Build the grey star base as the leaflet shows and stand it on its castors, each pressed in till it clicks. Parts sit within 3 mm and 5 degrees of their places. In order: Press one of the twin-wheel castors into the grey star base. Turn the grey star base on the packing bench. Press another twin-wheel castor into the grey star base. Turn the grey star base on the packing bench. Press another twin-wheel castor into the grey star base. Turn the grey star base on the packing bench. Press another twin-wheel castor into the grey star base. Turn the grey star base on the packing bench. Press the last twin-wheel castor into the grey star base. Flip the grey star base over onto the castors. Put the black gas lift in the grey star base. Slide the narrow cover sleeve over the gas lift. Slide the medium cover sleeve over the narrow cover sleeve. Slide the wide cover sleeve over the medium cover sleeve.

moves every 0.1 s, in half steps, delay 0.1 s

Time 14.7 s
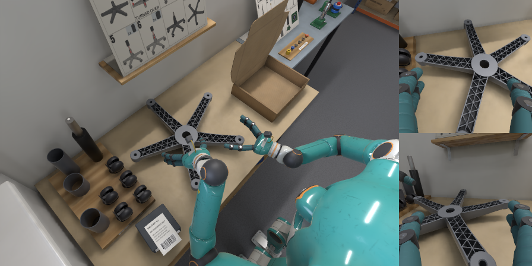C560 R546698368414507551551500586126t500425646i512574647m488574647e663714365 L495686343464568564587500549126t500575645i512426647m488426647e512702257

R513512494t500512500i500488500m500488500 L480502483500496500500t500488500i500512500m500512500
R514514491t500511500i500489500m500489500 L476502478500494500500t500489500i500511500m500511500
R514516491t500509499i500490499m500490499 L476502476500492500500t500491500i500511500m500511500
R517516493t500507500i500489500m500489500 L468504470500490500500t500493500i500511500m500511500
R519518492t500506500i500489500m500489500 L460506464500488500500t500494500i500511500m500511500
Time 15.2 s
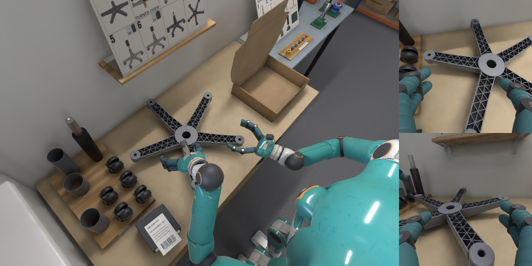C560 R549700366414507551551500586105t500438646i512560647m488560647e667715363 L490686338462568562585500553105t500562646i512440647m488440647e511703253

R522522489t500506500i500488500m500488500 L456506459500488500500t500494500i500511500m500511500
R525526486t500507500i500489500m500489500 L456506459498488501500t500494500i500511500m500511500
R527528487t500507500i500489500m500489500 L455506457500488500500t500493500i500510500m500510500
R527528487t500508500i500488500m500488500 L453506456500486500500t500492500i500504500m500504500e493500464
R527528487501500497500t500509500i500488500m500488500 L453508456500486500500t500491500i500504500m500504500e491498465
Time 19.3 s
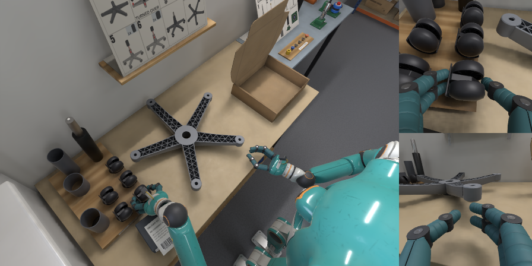C560 R567723357414507551551500586013t500484646i512514646m488514646e690715348 L457721312444568546564500577048t500533646i512468647m488467647e521715227

Lt500467487i500526492m500526492
Lt500465485i500530490m500528491
L501488502t500466485i500532489m500530490
L501466502t500467486m500531490
L503438503501502502500
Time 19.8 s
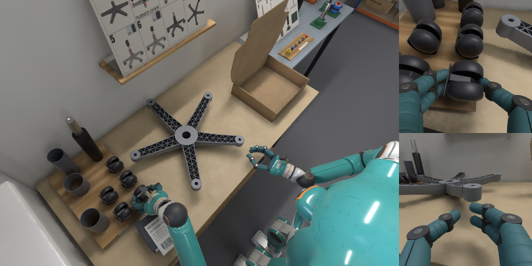C560 R567723357414507551551500586013t500484646i512514646m488514646e690715348 L457719312444569546564500577042t500528644i512468646m488468646e521715227

L511420507502506499500t500468487e465472515
L526414515501512497500
L545416524499518498500
L568436537500522500500
L589460550500526500500
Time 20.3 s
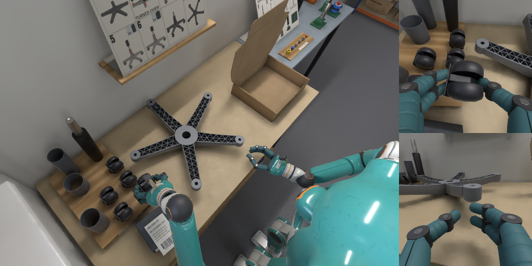C560 R567723357414507551551499586013t500484646i512514646m488514646e690715348 L465697317449568552572500570042t500528644i512468646m488469646e513709233

L601482557499528498500e505500536
L606492559501528497500e510504539
L609496560501528497500e516506543
L608498559501526497500e519506547
L606494559501526497500
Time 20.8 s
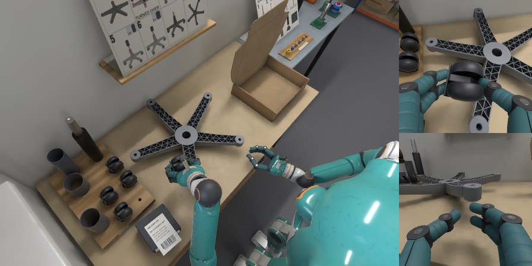C560 R567723357414507551551499586013t500484646i512514646m488514646e690715348 L494694333465569564587498549042t500528644i512468646m488469646e515709244

L608498559499528498500
L606496559501528497500
L606496559501528497500
L606496559501528497500e524494556
L604496560501526497500e523490554
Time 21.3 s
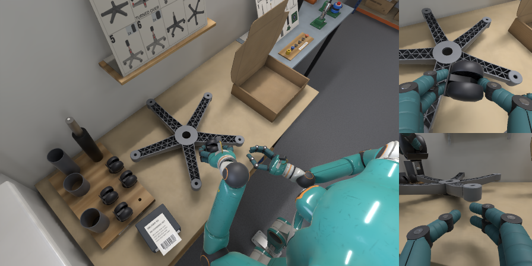C560 R567723357414507551551500586013t500484646i512514646m488514646e690715348 L524693349484569571597497525042t500528644i512468646m488469646e521709259

L601500557499526498500
L596502552499524498500
L588508548501520497500
L579512545502518499500
L561518534502514499500
